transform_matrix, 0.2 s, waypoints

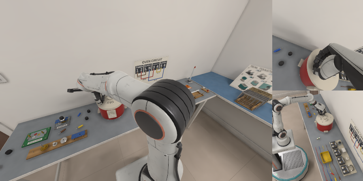R 604 183 177, -2 -2 -100, 96 -27 -1, 17, tips 23 48 176, 34 87 178, 9 87 177, -14 59 80, -31 59 72. Camera 21 124 682, 73 -30 -61, -38 -92 0
matrix: 0.267 0.964 -0.017 0.604 0.963 -0.267 -0.016 0.183 -0.020 -0.012 -1.000 0.177; gripper: 0.017; thumb: 0.023 0.048 0.176; index: 0.034 0.087 0.178; middle: 0.009 0.087 0.177; ring: -0.014 0.059 0.080; little: -0.031 0.059 0.072

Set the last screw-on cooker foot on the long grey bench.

matrix: -0.002 1.000 -0.013 0.604 1.000 0.002 -0.002 0.182 -0.002 -0.013 -1.000 0.177; gripper: 0.003; thumb: 0.022 0.062 0.172; index: 0.032 0.081 0.176; middle: 0.009 0.079 0.175; ring: -0.015 0.060 0.080; little: -0.030 0.059 0.073
